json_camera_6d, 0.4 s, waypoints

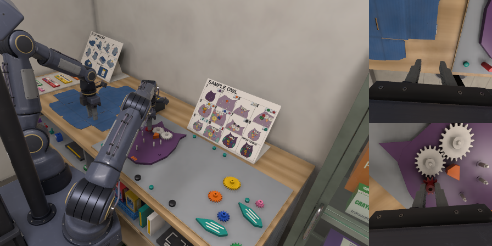R -184 18 1299, -7 83 55, 32 54 -78, 18. L -461 -36 1256, -7 84 55, 74 41 -53, 38. Base. Camera 799, 7 -83 -55
{"right": {"position": [-0.184, 0.018, 1.299], "rotation": [0.947, -0.122, 0.298, 0.316, 0.539, -0.781], "gripper": 0.018}, "left": {"position": [-0.461, -0.036, 1.256], "rotation": [0.670, -0.366, 0.646, 0.739, 0.410, -0.535], "gripper": 0.038}, "base": [0.000, 0.000, 0.000]}

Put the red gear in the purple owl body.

{"right": {"position": [-0.185, 0.029, 1.306], "rotation": [0.949, -0.117, 0.292, 0.308, 0.539, -0.784], "gripper": 0.000}, "left": {"position": [-0.461, -0.036, 1.256], "rotation": [0.670, -0.366, 0.646, 0.739, 0.410, -0.535], "gripper": 0.038}, "base": [0.000, 0.000, 0.000]}
